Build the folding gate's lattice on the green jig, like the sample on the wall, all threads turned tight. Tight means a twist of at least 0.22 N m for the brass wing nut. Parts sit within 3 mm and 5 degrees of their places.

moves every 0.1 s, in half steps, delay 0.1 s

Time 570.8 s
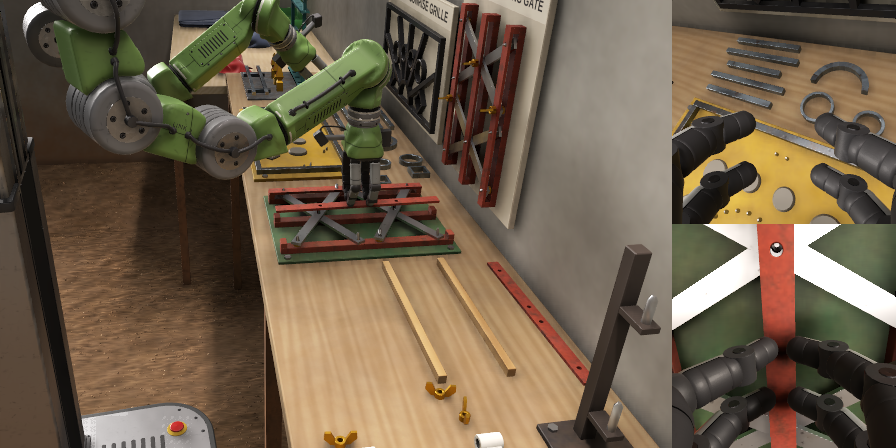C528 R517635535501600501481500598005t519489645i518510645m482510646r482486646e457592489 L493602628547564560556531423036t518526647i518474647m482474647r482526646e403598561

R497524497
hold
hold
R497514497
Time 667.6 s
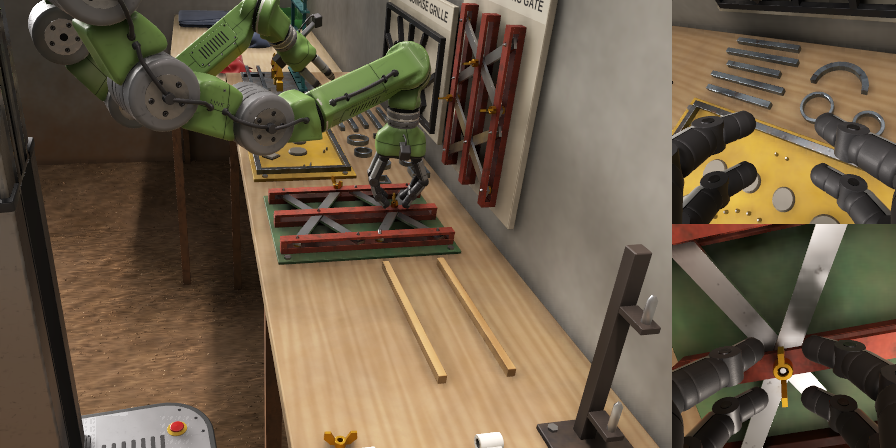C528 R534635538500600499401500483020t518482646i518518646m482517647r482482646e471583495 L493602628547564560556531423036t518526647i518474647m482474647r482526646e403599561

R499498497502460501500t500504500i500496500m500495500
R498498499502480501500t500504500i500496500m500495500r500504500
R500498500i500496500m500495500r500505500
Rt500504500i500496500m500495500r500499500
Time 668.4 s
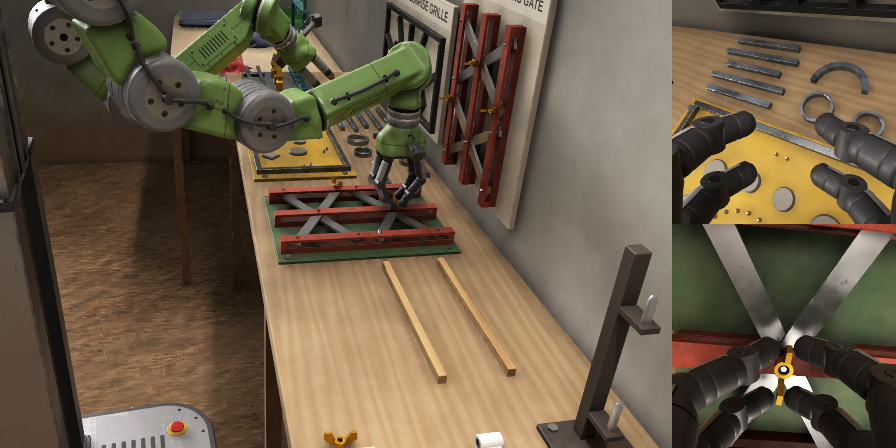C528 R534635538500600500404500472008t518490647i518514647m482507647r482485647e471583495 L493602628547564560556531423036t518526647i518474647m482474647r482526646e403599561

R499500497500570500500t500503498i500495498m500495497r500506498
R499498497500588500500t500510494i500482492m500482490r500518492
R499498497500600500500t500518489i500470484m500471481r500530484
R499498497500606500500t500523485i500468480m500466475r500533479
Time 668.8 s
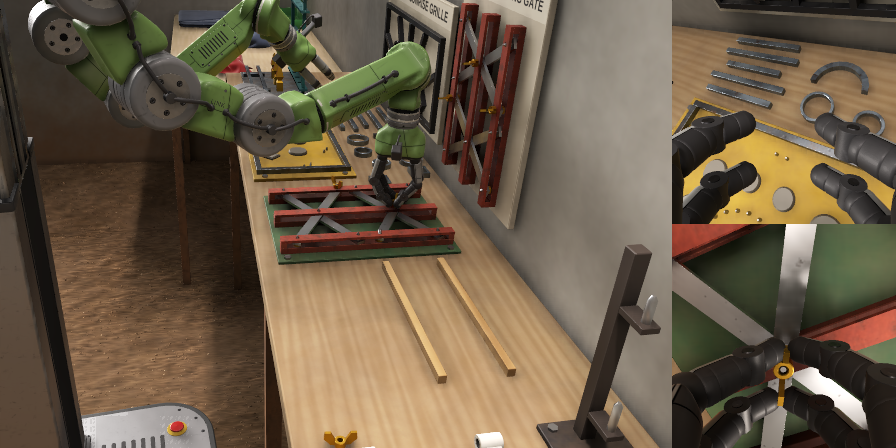C528 R534636538500600500406500533000t518495645i518509644m482504646r482490645e471585495 L493602628547564560556531423036t518526647i518474647m482474647r482526646e403599561

R499496497500608500500i500470482r500531481
R499496497500608500500i500471482
R499496497500606500500t500522486m500466476
R499496497500606500500
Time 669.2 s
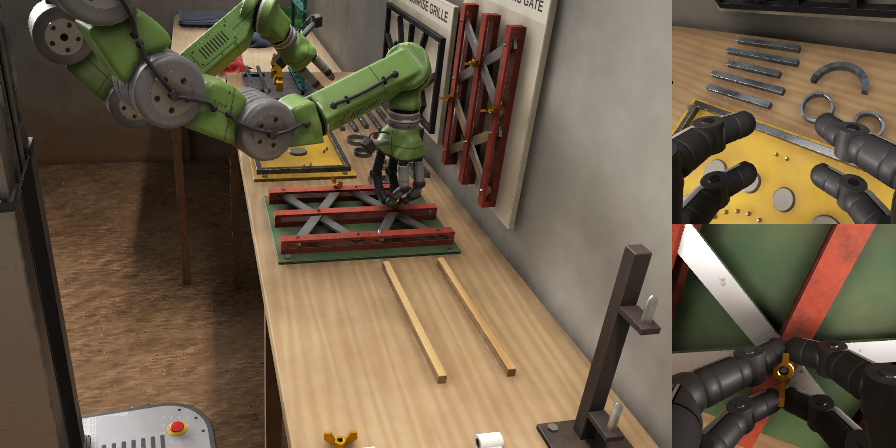C528 R534636538500600500446500584000t518495645i518508644m482504645r482491645e471586495 L493602628547564560556531423036t518526647i518474647m482474647r482526646e403599561

R499496497500606500500
R499496497500608500500
R499496497500608500500
R499496497500606500500
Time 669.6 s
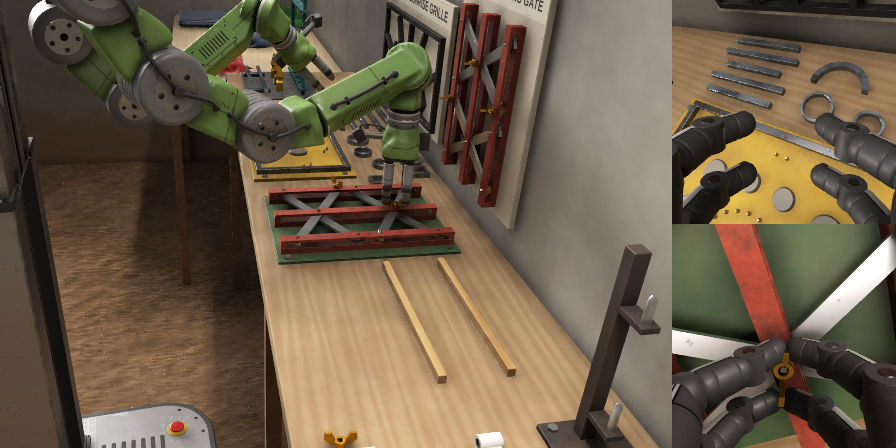C528 R534636538500600500528500596000t518495645i518508644m482504645r482491645e472588495 L493602628547564560556531423036t518526647i518474647m482474647r482526646e403599561

R499496497500606500500
R499496497500606500500
R499496497500608500500
R499496497500608500500
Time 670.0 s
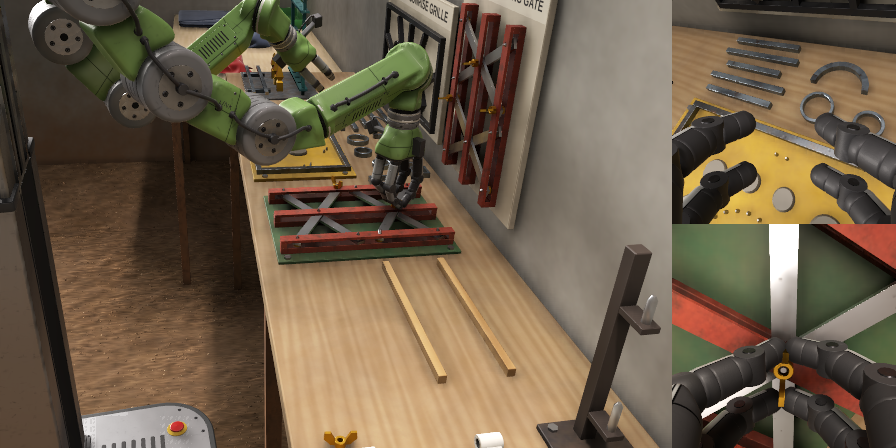C528 R534636538500600500586500551000t518495645i518508644m482504645r482491645e472588495 L493602628547564560556531423036t518526647i518474647m482474647r482526646e403599561

R498496499500604500500
R498496499500592500500
R498496499500574500500
R498496499501544498500
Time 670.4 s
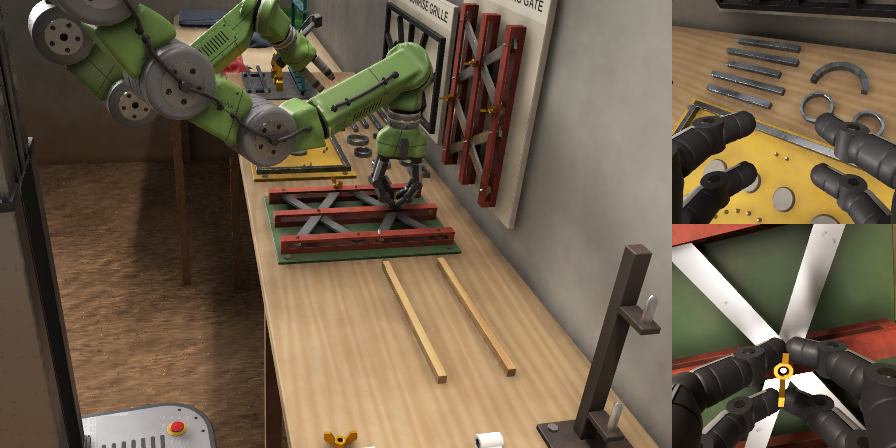C528 R534636538500600500600501495000t518495645i518508644m482504645r482491645e472589495 L493602628547564560556531423036t518526647i518474647m482474647r482526646e403599561

hold
R498496499500502500500
hold
hold
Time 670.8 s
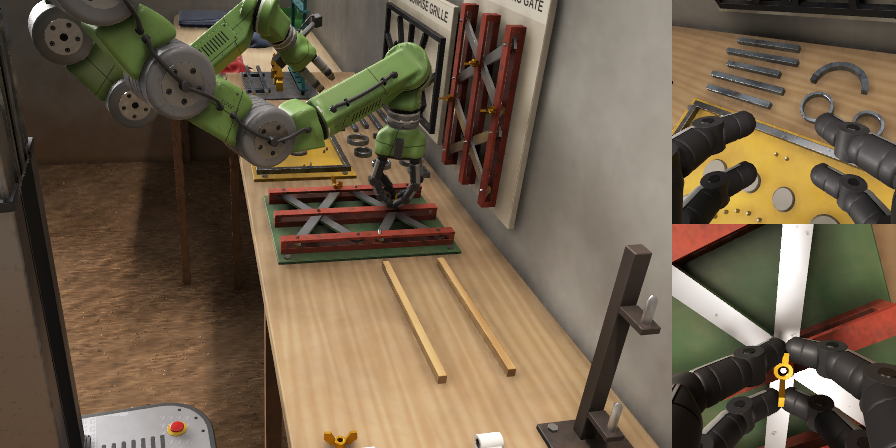C528 R534636538500600500598500482000t518495645i518508644m482504645r482491645e472589495 L493602628547564560556531423036t518526647i518474647m482474647r482526646e403599561

R498496499500498500500t500517491i500477488m500474484r500524487
R498496499500494500500t500506497i500492496m500490495r500509496
R498496499500494500500t500499500i500501500m500501500r500499500
R498496499500492500500t500499500m500501500
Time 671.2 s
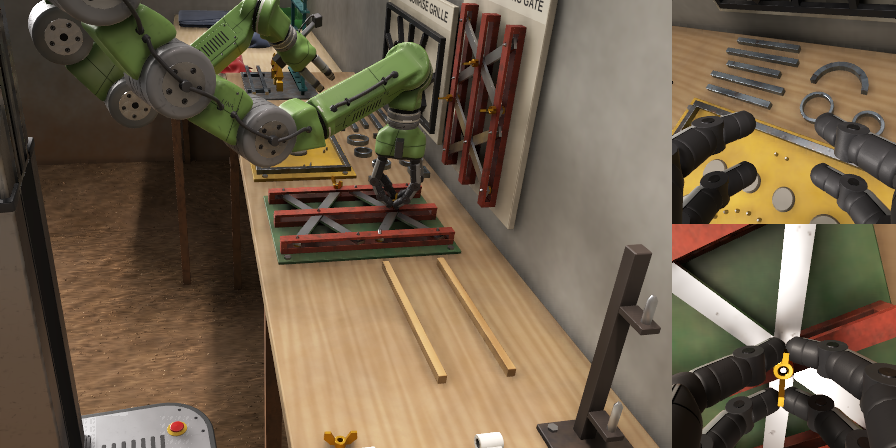C528 R534636538500600500599500484000t518494645i518509645m482505646r482490645e472589495 L493602628547564560556531423036t518526647i518474647m482474647r482526646e403599561

R498498499500488500500t500498500i500501500m500502500r500499500
R497498497500482500500i500501499r500499499
R497500497500464500500t500494500i500505500m500507500r500495500
R499500497500442500500t500487500i500513500m500515500r500488500
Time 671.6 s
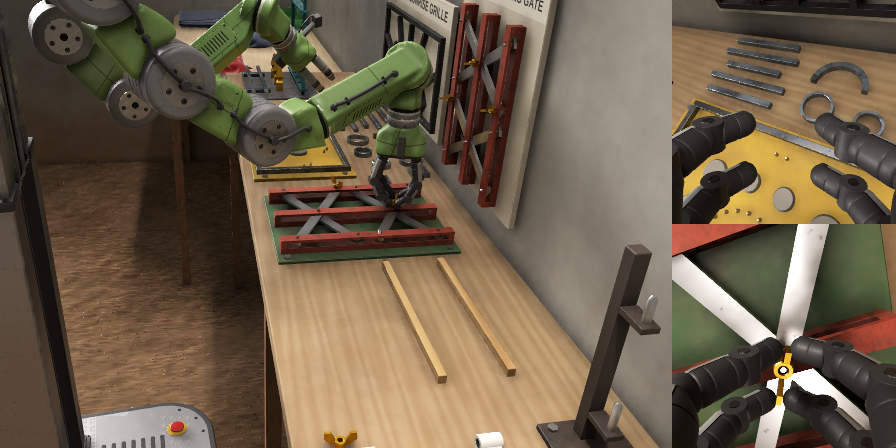C528 R534635538500600500600500494005t518492645i518513645m482507646r482487645e472589496 L493602628547564560556531423036t518526647i518474647m482474647r482526646e403599561

R498500499500416500500t500486501i500517501m500516501r500484501
R499498497500398500500i500512501r500489501
R497498497500390500500i500503501r500498501
R499498497500388500500i500497500r500503500
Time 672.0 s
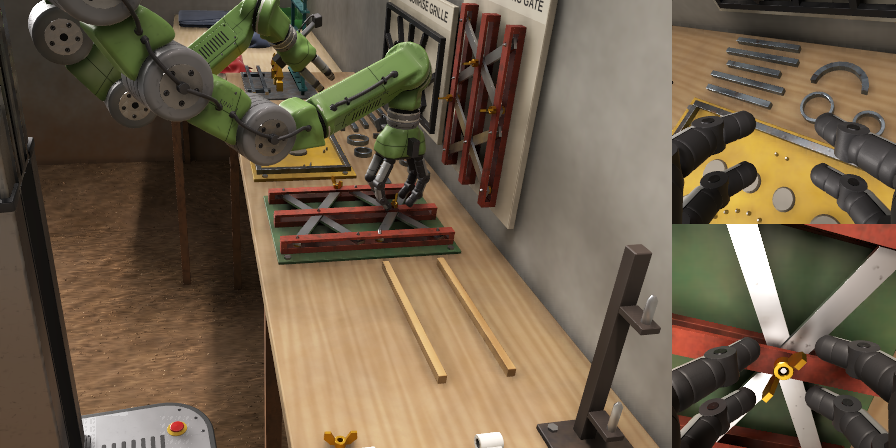C528 R534635538500600500580500561035t518477646i518528646m482523647r482472647e472588495 L493602628547564560556531423036t518526647i518474647m482474647r482526646e403599561

R499500497500388500500t500499500i500496500
R499498497500388500500
R499498497500388500500
R496498499500388500500
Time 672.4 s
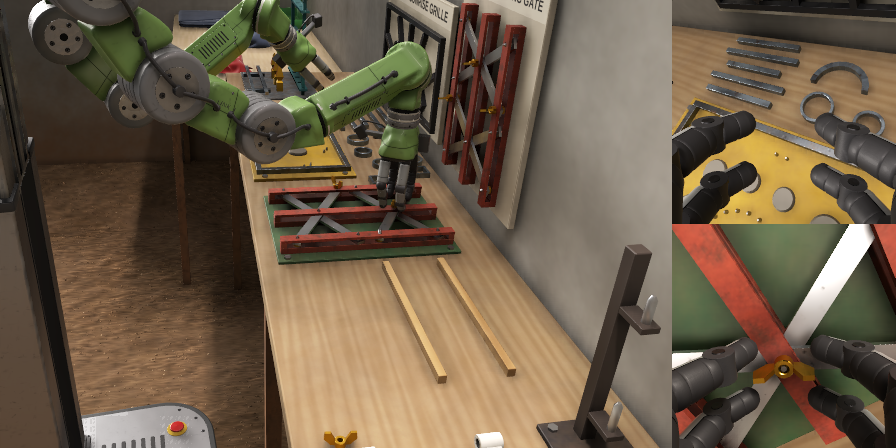C528 R534636538500600500513500599032t518476646i518524646m482524647r482475646e472587495 L493602628547564560556531423036t518526647i518474647m482474647r482526646e403599561

R498498499500388500500
R498498499500388500500
R499498497500388500500
R497500497500388500500
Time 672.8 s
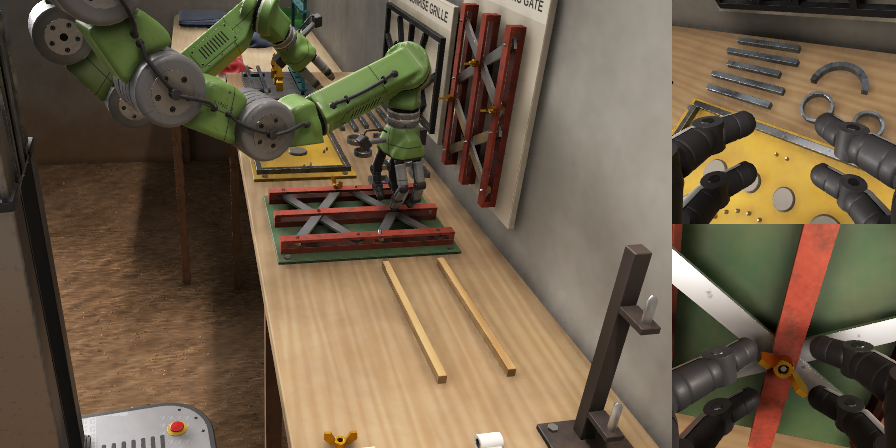C528 R534636538500600500446500584032t518476646i518524646m482524647r482476646e471586495 L493602628547564560556531423036t518526647i518474647m482474647r482526646e403599561

R499498497500388500500
R499498497500388500500
R498498499500388500500
R498498499500388500500
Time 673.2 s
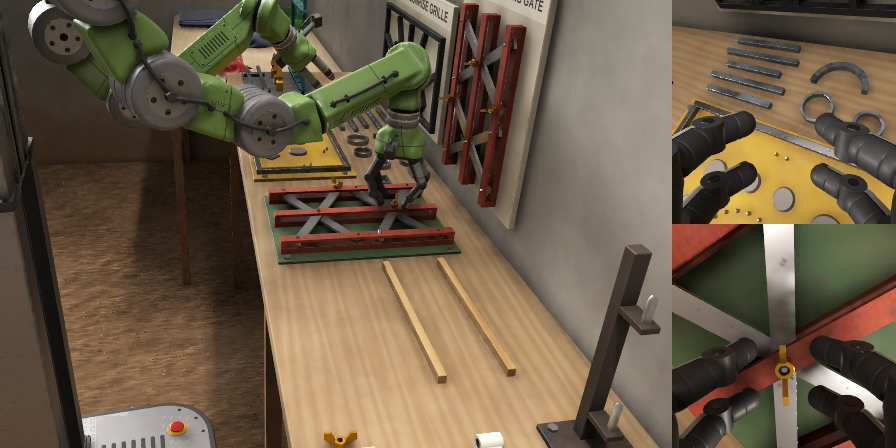C528 R534636538500600500402500521032t518476646i518524646m482524647r482476646e471585495 L493602628547564560556531423036t518526647i518474647m482474647r482526646e403599561

R499498497500388500500
R499498497500388500500
R499498497500388500500
R498498499500388500500
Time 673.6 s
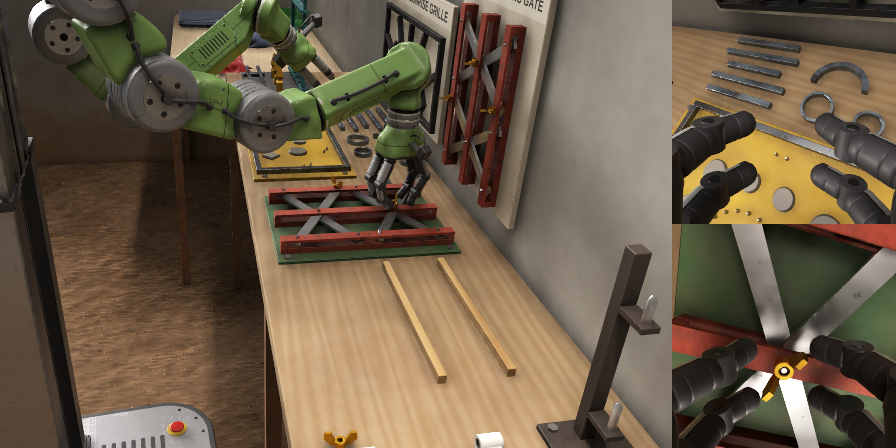C528 R534636538500600500416500445032t518476646i518524646m482524647r482476646e471583495 L493602628547564560556531423036t518526647i518474647m482474647r482526646e403599561

R496500499500388500500
R497500497500388500500
R499498497500388500500
R499496497502390501500
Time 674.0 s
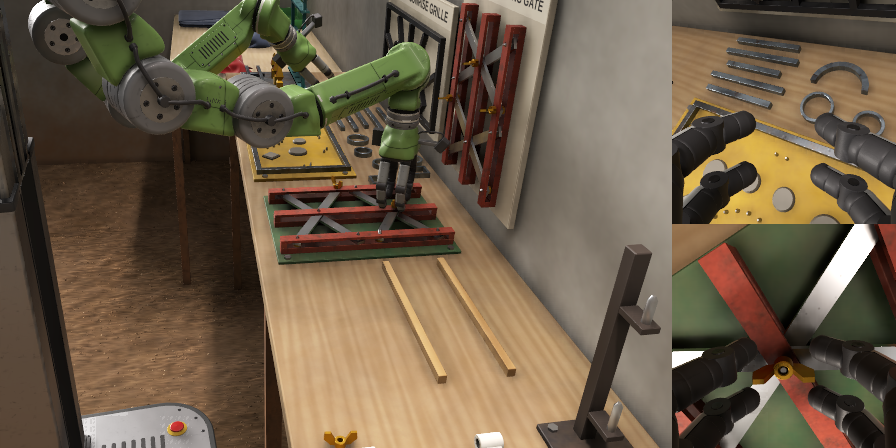C528 R534636538500600500490500401032t518476646i518524646m482524647r482476646e471580495 L493602628547564560556531423036t518526647i518474647m482474647r482526646e403599561

R499498497502406501500
R499500497500426500500
R498500499500456500500
hold
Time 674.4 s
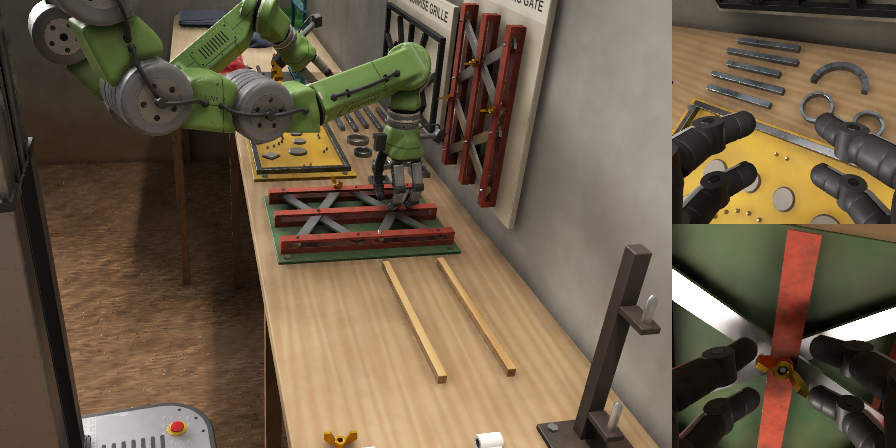C528 R534636538500600500540500409032t518476646i518524646m482524647r482476646e471579495 L493602628547564560556531423036t518526647i518474647m482474647r482526646e403599561

hold
R499498497
R499498497500494500500t500502500i500498500m500497500r500502500
R499498497500460500500t500504500i500496500m500495500r500505500
R499498497500424500500m500495499
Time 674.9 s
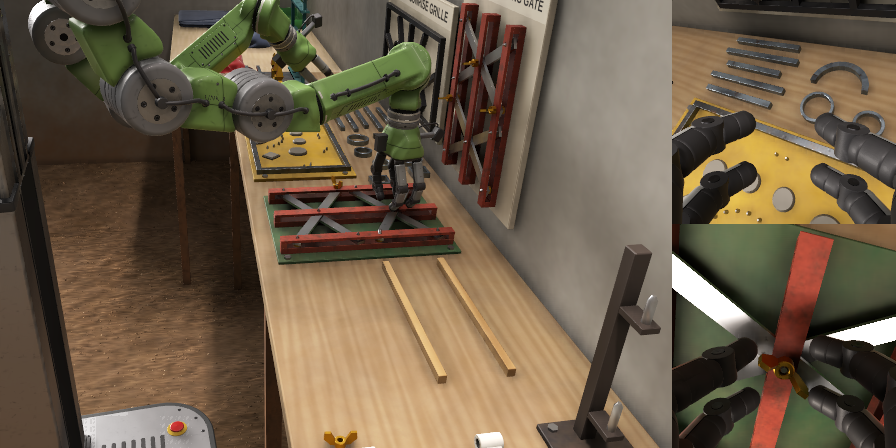C528 R534636538500600500547500412030t518477646i518523646m482522647r482476646e471578495 L493602628547564560556531423036t518526647i518474647m482474647r482526646e403599561

R498498499500406500500t500504500i500496500m500495499r500505500
R498498499500410500500t500504500i500496500m500495500r500505500
R498498499500430500500t500504500r500505500
R497498497502454501500t500504500i500496500m500496500r500505500
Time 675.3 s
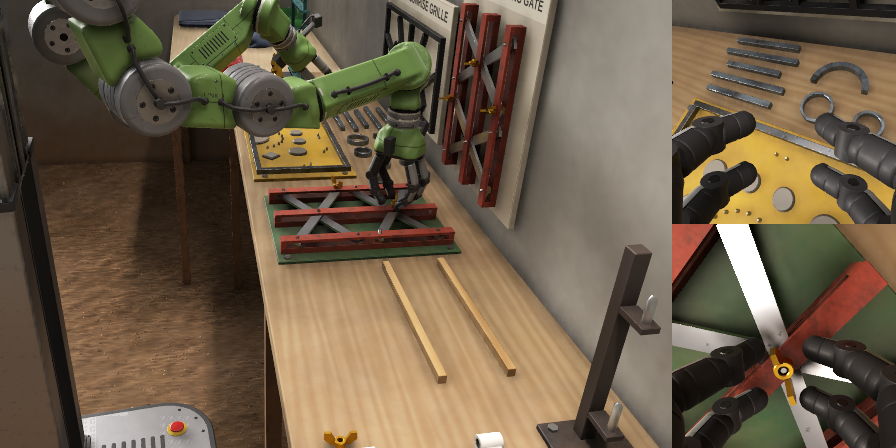C528 R534636538500600499589500455020t518483646i518518646m482516646r482483646e471576495 L493602628547564560556531423036t518526647i518474647m482474647r482526646e403599561

R499498497502478501500t500504500i500496500m500495500r500505500
R499498497500492500500t500504500m500495500r500505500
Rt500504500i500496500m500495500r500505500
Rt500504500i500496500m500495500r500505500
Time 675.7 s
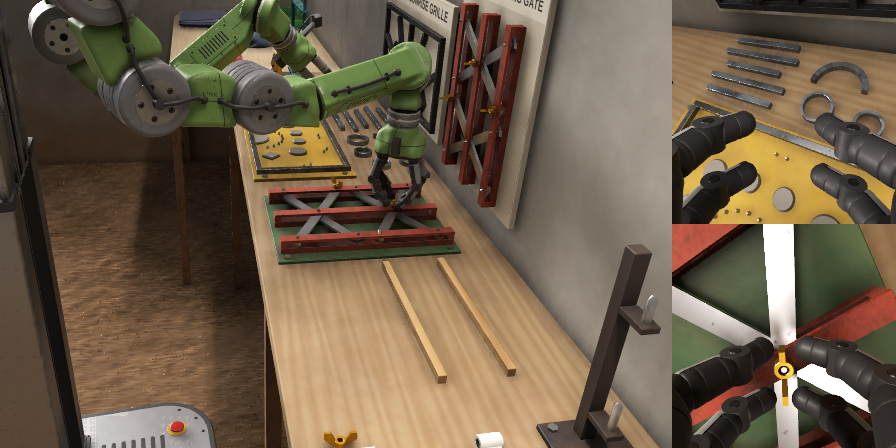C528 R534635538500600500595500469012t518487646i518515646m482512647r482488647e471575495 L493602628547564560556531423036t518526647i518474647m482474647r482526646e403599561

R499500497t500504500m500495500r500505500
R499500497500504500500t500504500i500496500m500499500r500505500
R499500497501516498500t500499501i500496501r500501500
R499500497501532498500t500499500i500496500m500500499
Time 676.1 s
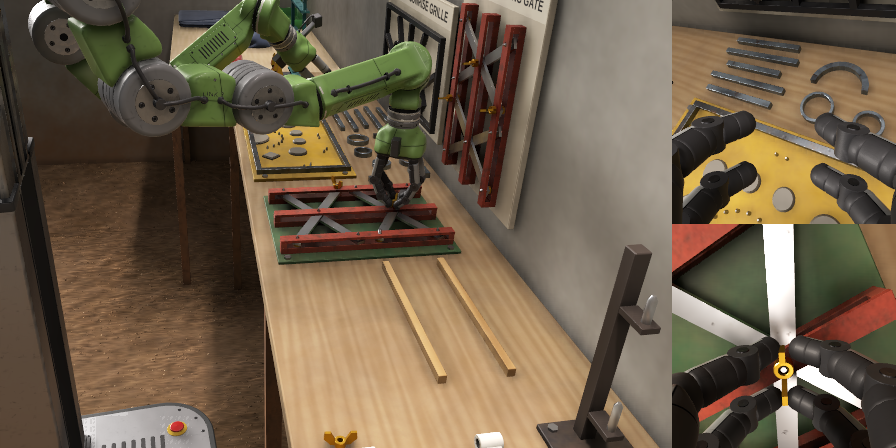C528 R534635538500600500595500468004t518491647i518511646m482509647r482492647e471575495 L493602628547564560556531423036t518526647i518474647m482474647r482526646e403599561

R499500497500554500500i500495500
R499500497500572500500t500508497i500493497m500491496r500509496
R498500499500590500500t500518492i500480489m500476489r500523488
R498498499500602500500t500526485i500470479m500465479r500534478
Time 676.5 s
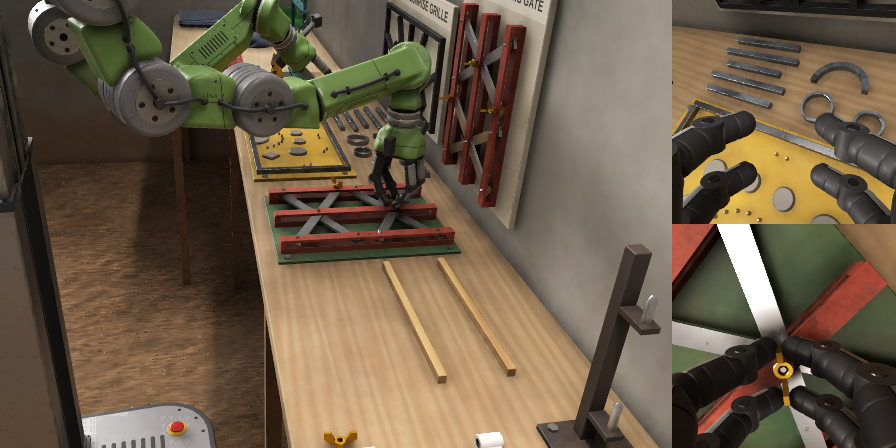C528 R534636538500600500578500437001t518490647i518506646m482510647r482493647e471577495 L493602628547564560556531423036t518526647i518474647m482474647r482526646e403599561

R499498497500608500500t500526484i500467476m500463476r500536475
R499498497501610498500
R499496497501610498500
R499496497500610500500
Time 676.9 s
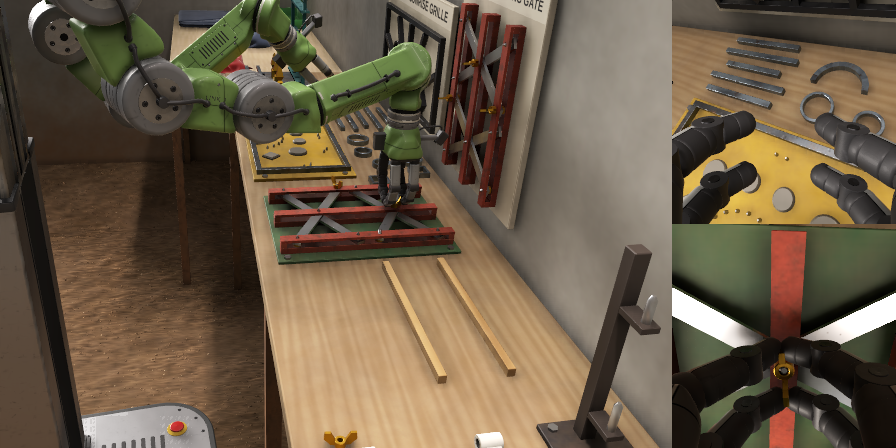C528 R534636538500600500506500400000t518492646i518505646m482508646r482495646e471580495 L493602628547564560556531423036t518526647i518474647m482474647r482526646e403599561

R499496497500612500500
R499496497500612500500
R498496499501610498500
R498496499499610497500
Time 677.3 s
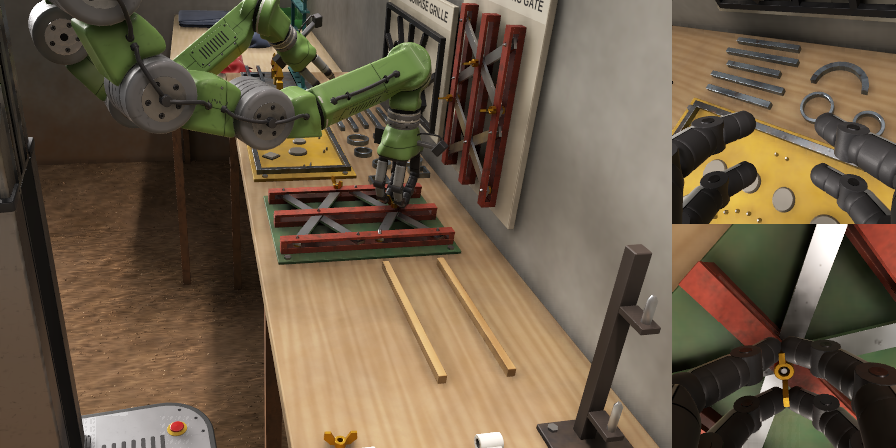C528 R534636538499600500441500419000t518493646i518505646m482508646r482495646e471582495 L493602628547564560556531423036t518526647i518474647m482474647r482526646e403599561

R498496499498610499500
R498496499500610500500
R499496497500610500500
R499496497500612500500
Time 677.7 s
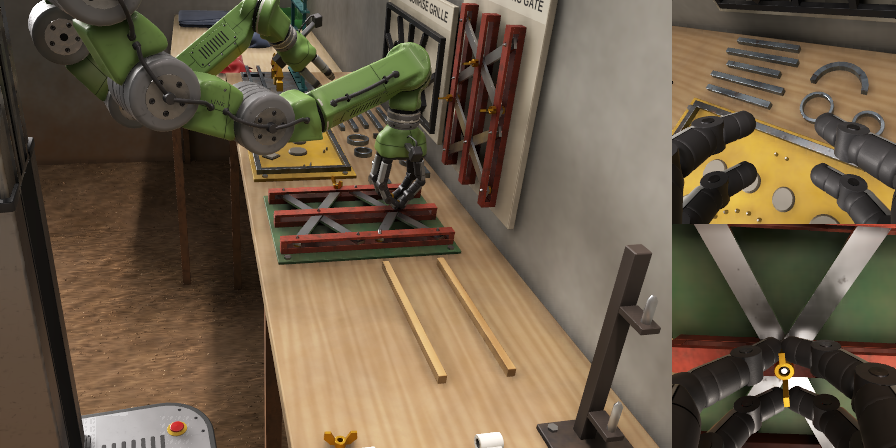C528 R534636538500600500401500483000t518493646i518506646m482508646r482495646e471584495 L493602628547564560556531423036t518526647i518474647m482474647r482526646e403599561

R498496499500612500500
R498496499498610499500
R498496499498610499500
R498496499500610500500
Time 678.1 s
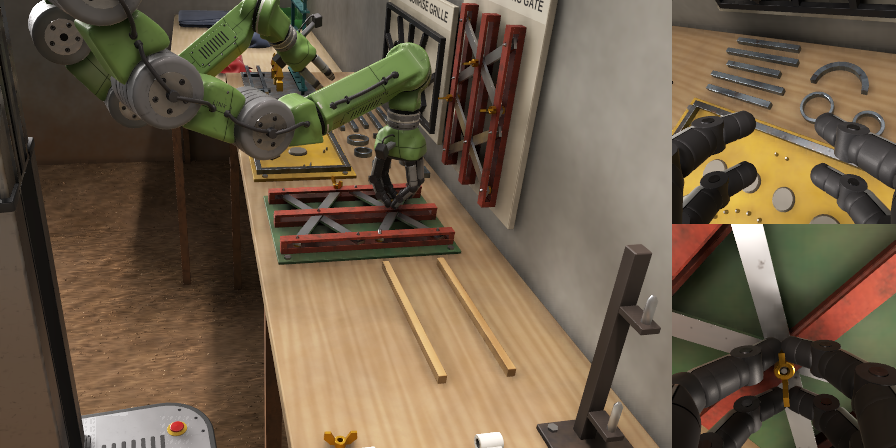C528 R534636538500600500424500565000t518493646i518505646m482508646r482495646e471586495 L493602628547564560556531423036t518526647i518474647m482474647r482526646e403599561

R498496499500610500500
R499496497500610500500
R499496497500602500500
R501496498500592500500
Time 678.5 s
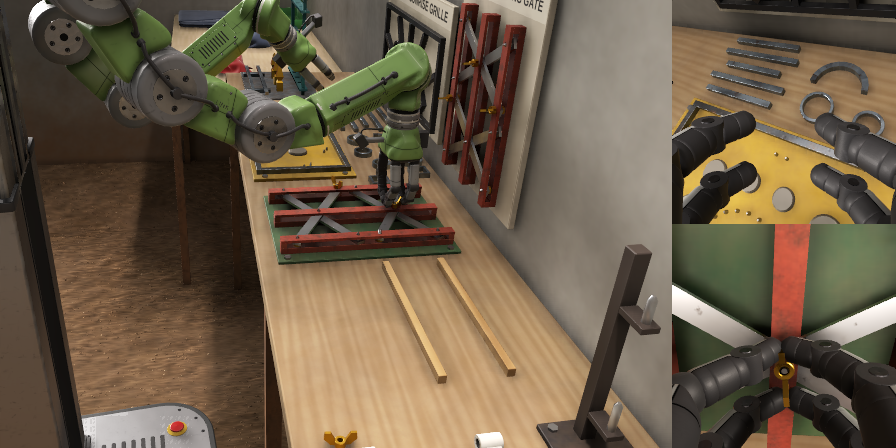C528 R534636538500600500482500598000t518493646i518505646m482508646r482495646e471587495 L493602628547564560556531423036t518526647i518474647m482474647r482526646e403599561

R500496500500582500500
R498496499500572500500
R499496497500558500500
R501496498500544500500
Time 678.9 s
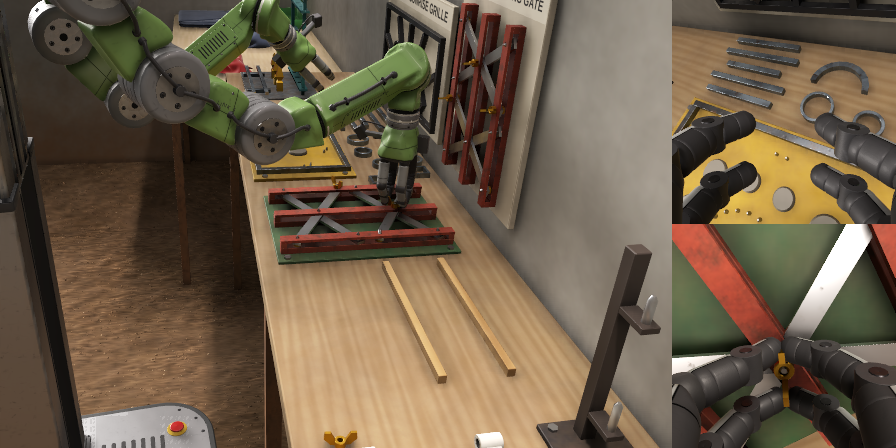C528 R534636538500600500545500589000t518493646i518505646m482508646r482495646e472588495 L493602628547564560556531423036t518526647i518474647m482474647r482526646e403599561

R499496497500526500500
hold
hold
hold
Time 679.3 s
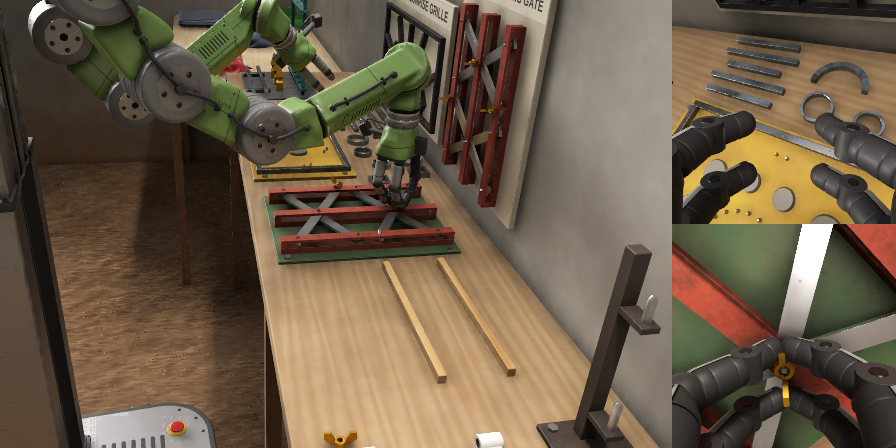C528 R534636538500600500558500581000t518493646i518505646m482508646r482495646e472588495 L493602628547564560556531423036t518526647i518474647m482474647r482526646e403599561

hold
R501490498500494500500t500513494i500482490m500480490r500519490
R501486498500490500500t500499500i500499500m500499500r500501500
R501478498502492501500i500501500m500501500r500499500
R499472497t500499499m500501499r500499499
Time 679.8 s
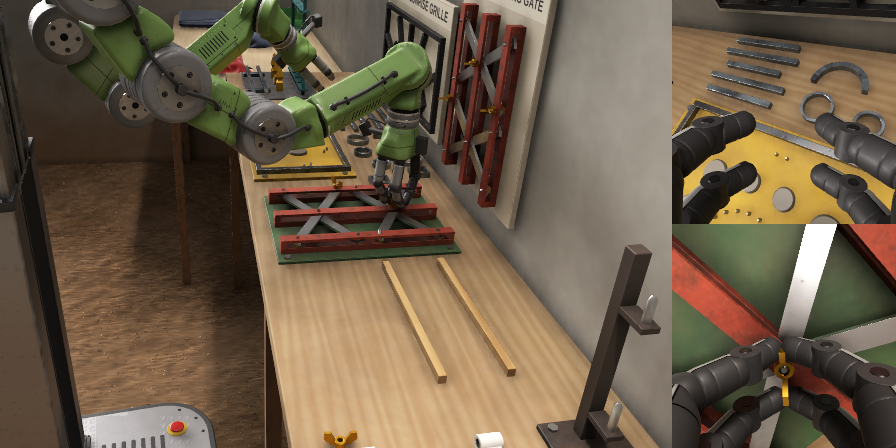C528 R534636538500600499555501583000t518492646i518507646m482508647r482493647e472588496 L493602628547564560556531423036t518526647i518474647m482474647r482526646e403599561

R496476499t500499499i500501499m500502499
R496486499500496500500t500497500i500504500m500504500r500497499
R498492499500480500500t500491501i500511501m500509501r500489501
R499496497500462500500t500486501i500515501m500513501r500484501
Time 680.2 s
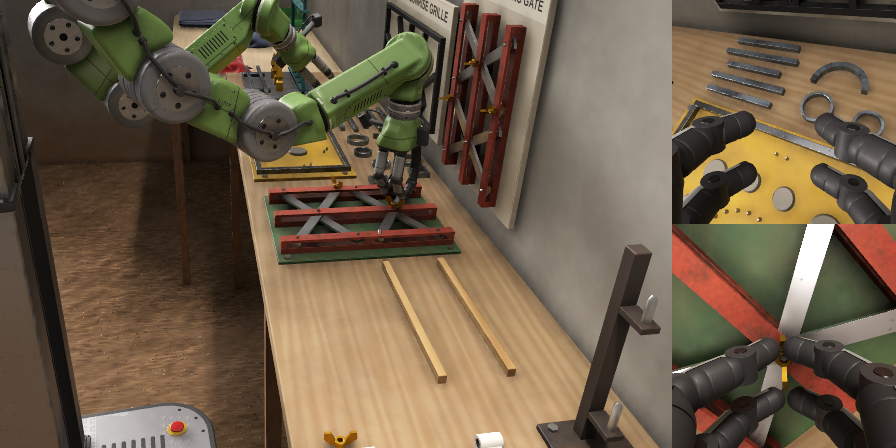C528 R534631538500600500554500584003t518489646i518508646m482510646r482492646e472587496 L493602628547564560556531423036t518526647i518474647m482474647r482526646e403599561

R497500497500452500500t500489500m500511500
R497498497500450500500i500508500m500507500
R497500497500450500500
R498500499500452500500
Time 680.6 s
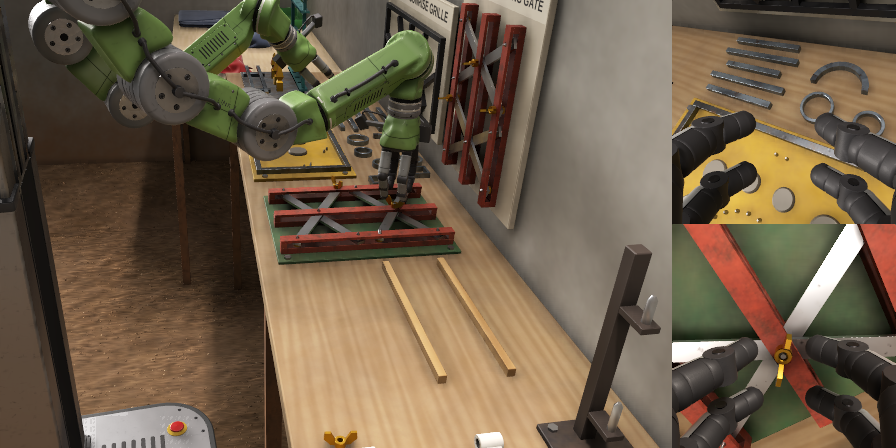C528 R534631538500600500522500598031t518476646i518523647m482523647r482477647e472586496 L493602628547564560556531423036t518526647i518474647m482474647r482526646e403599561

R498510499500468500500
R498518499
R499522497
R499518497
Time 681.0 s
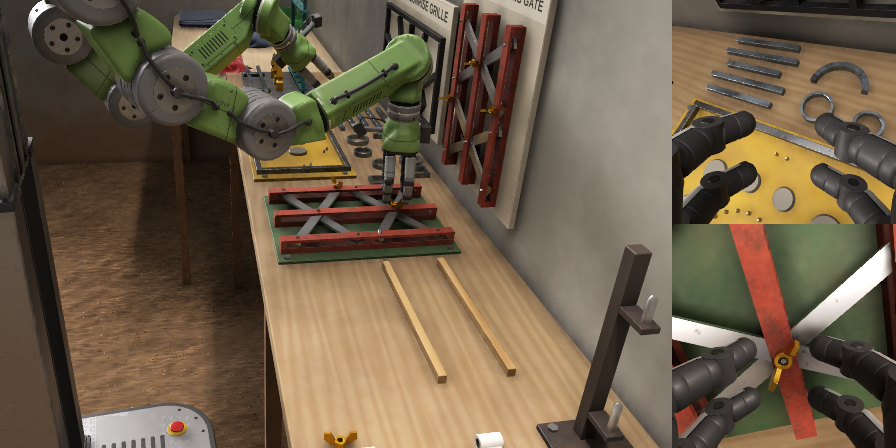C528 R534633538500600500503500600032t518476646i518524647m482523647r482476647e472586495 L493602628547564560556531423036t518526647i518474647m482474647r482526646e403599561

hold
hold
R498498499
hold
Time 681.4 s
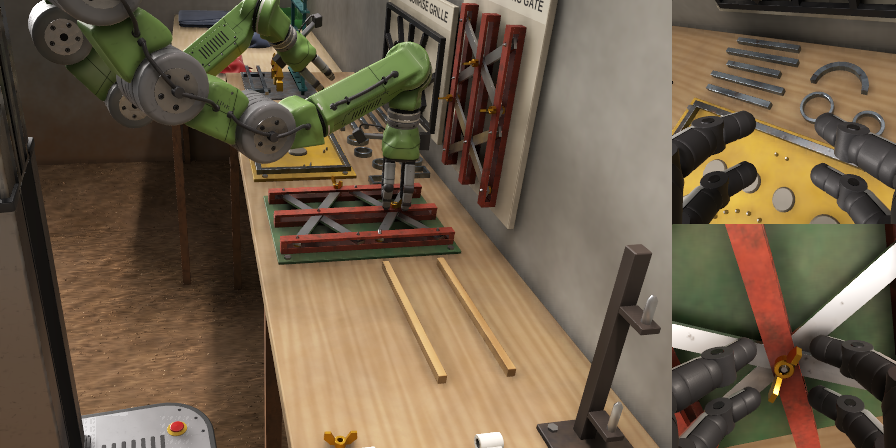C528 R534636538500600500504500600032t518476646i518524647m482523647r482476647e472587495 L493602628547564560556531423036t518526647i518474647m482474647r482526646e403599561

R498498499500504500500
R499498497500524500500
R499498497500544500500
R499498497500556500500
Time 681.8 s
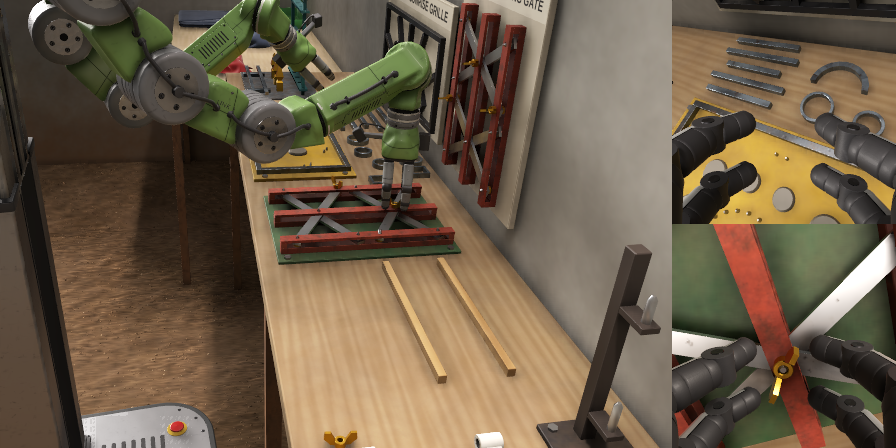C528 R534636538500600500519500598032t518476646i518524647m482523647r482476647e472587495 L493602628547564560556531423036t518526647i518474647m482474647r482526646e403599561

R499498497500554500500
R498498499500536500500
hold
hold
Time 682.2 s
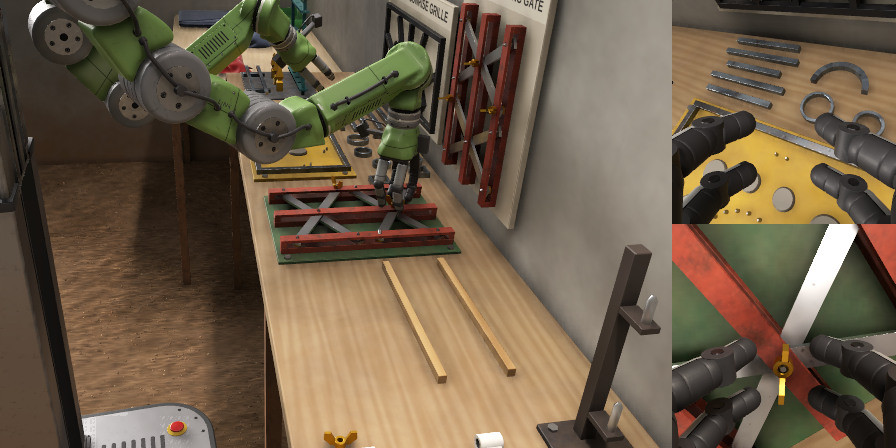C528 R534636539500600500544500590032t518476646i518524647m482523647r482476647e472588495 L493602628547564560556531423036t518526647i518474647m482474647r482526646e403599561

hold
Rt500504500i500495500m500495500r500506500
hold
Rt500504500i500495500m500495500r500506500
Rt500504500i500495500m500495500r500506500
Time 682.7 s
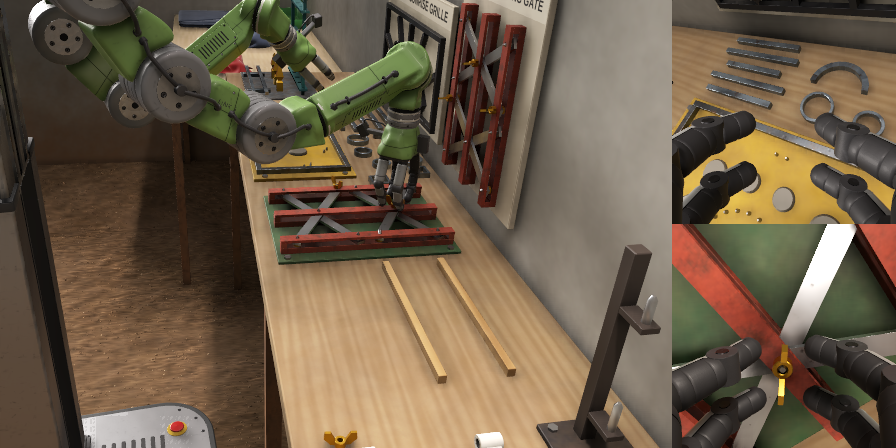C528 R534636539500600500544500590024t518480646i518520647m482519647r482481647e472588495 L493602628547564560556531423036t518526647i518474647m482474647r482526646e403599561

Rt500504500i500495500m500495500r500506500
Rt500504501i500495500m500495500r500506500
Rt500504501i500495500m500495500r500506500
Rt500505500i500495500m500495500r500506500
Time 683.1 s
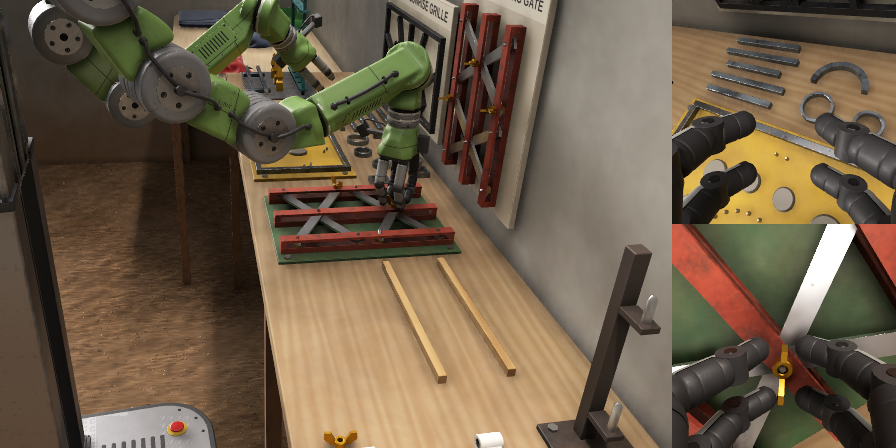C528 R534636539500600500544500590015t518484647i518515647m482514647r482487647e472588495 L493602628547564560556531423036t518526647i518474647m482474647r482526646e403599561

Rt500506500i500495500m500495500r500506500
Rt500506500i500495500m500495500r500501499
R499500497t500505500i500495500m500495500
Rt500506500i500499500m500495500
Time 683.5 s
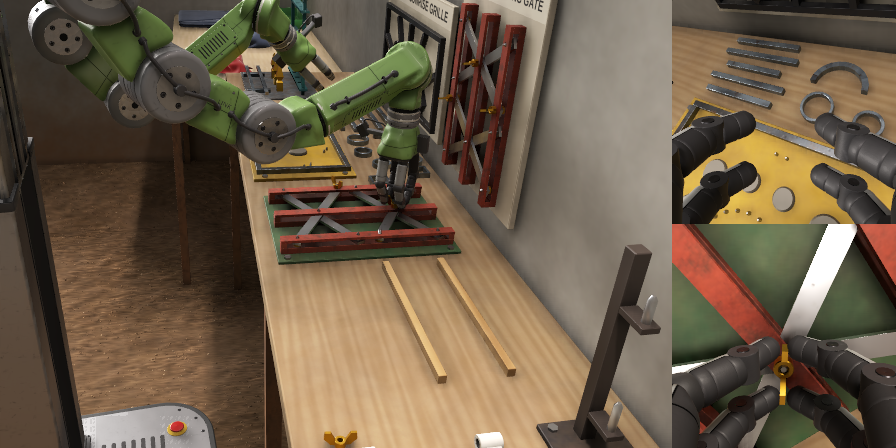C528 R534635538500600500544500590003t518491647i518510647m482508647r482489647e472588495 L493602628547564560556531423036t518526647i518474647m482474647r482526646e403599561

Rt500507497i500489495m500490495r500514495
Rt500516490i500475485m500477486r500529485
Rt500524483i500464475m500467475r500538475
Rm500466475r500537475
Rt500523486m500467477r500536476
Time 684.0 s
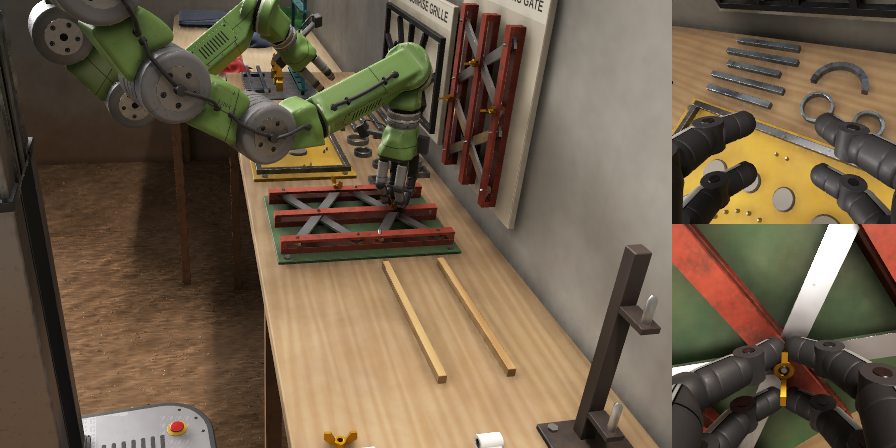C528 R534636538500600500544500590000t518494646i518508646m482506646r482492646e472588495 L493602628547564560556531423036t518526647i518474647m482474647r482526646e403599561

Rm500467477
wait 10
R499496497500506500500
R499496497500518500500
R499496497500526500500
R499496497500526500500
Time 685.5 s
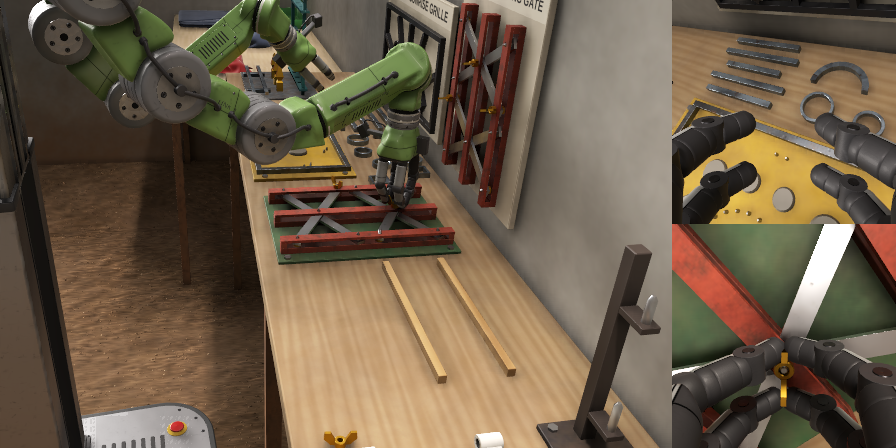C528 R534636538500600500551500586000t518494645i518507646m482506646r482493646e472588495 L493602628547564560556531423036t518526647i518474647m482474647r482526646e403599561

R499496497500522500500
R498496499501518498500
R499496497501514498500
hold
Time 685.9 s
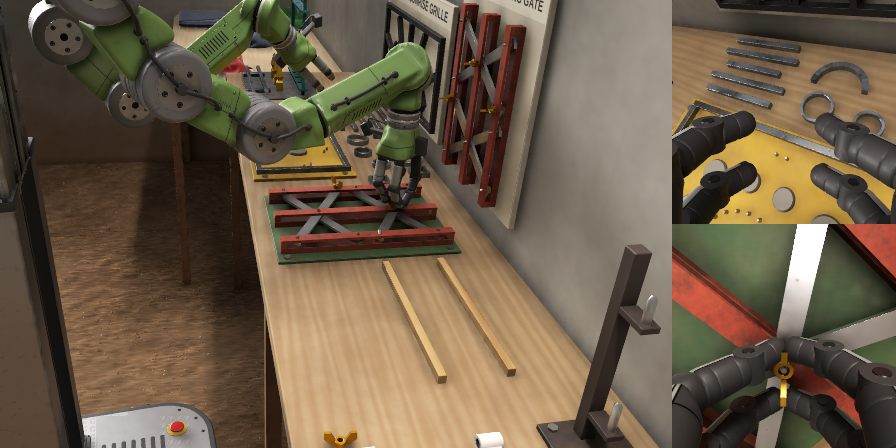C528 R534636538500600500562500579000t518494646i518507646m482506646r482493646e472588495 L493602628547564560556531423036t518526647i518474647m482474647r482526646e403599561

hold
R499496497500522500500
R499496497500544500500
R499496497500554500500
